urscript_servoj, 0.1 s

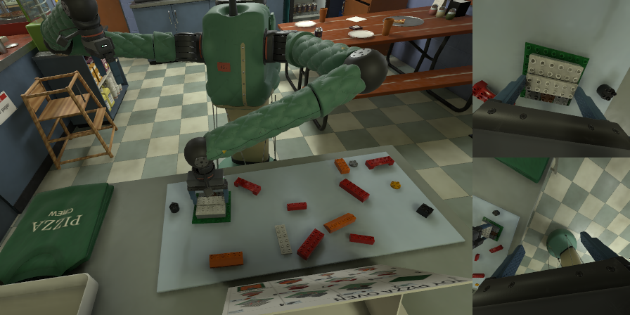R joints 115 65 -84 121 -65 108 -87, 577 -324 385, 0 0 -100, -52 -85 0, 110. L joints 103 28 -112 98 100 -73 79, 788 37 53, 0 0 -100, 21 -98 0, 95. Torso joints 576. Base. Camera 1290 279 715, -72 -20 -66, -20 98 -8
servoj([2.0143, 1.1261, -1.4592, 2.1076, -1.1352, 1.8927, -1.5265]) # right
rq_move(0) # right
servoj([1.8008, 0.4882, -1.9486, 1.7132, 1.7389, -1.2748, 1.3722]) # left
rq_move(36) # left
set_torso([0.576])
set_base([0.000, 0.000, 0.0000])

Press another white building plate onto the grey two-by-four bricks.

servoj([2.0138, 1.1269, -1.4594, 2.1089, -1.1357, 1.8919, -1.5265]) # right
servoj([1.7965, 0.4872, -1.9508, 1.7115, 1.7343, -1.2709, 1.3720]) # left
rq_move(59) # left
set_base([0.000, 0.000, 0.0002])
